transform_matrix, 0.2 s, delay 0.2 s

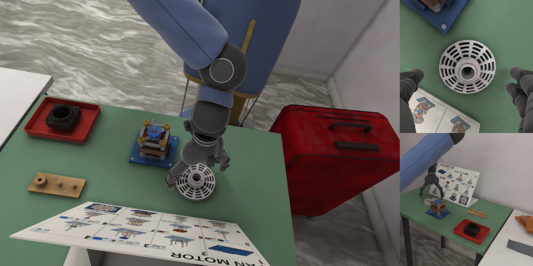R 678 38 66, -1 1 -100, -71 70 1, 143, tips 0 -84 177, 15 82 178, -15 82 178. Base. Camera 1002 62 688, -60 -7 -80, -29 95 13
matrix: -0.704 -0.710 -0.010 0.678 -0.710 0.704 0.011 0.038 -0.001 0.015 -1.000 0.066; gripper: 0.143; thumb: 0.000 -0.084 0.177; index: 0.015 0.082 0.178; middle: -0.015 0.082 0.178
base: 0.000 0.000 0.000

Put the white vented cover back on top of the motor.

matrix: -0.704 -0.710 -0.006 0.678 -0.710 0.704 0.011 0.038 -0.004 0.012 -1.000 0.062
base: 0.000 0.000 0.001
